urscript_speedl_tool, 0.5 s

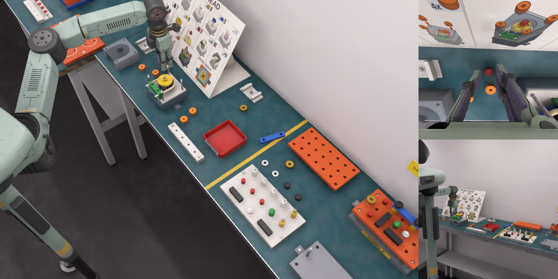R -200 1108 1097, 0 100 0, 60 0 -80, 30. Base. Camera 1144, -2 83 56, 100 3 0

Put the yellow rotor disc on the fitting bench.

speedl(in_tool([0.000, 0.000, -0.032, 0.00, 0.00, 0.00]), a=5)
rq_move(191)
set_base([0.000, 0.000, 0.000])
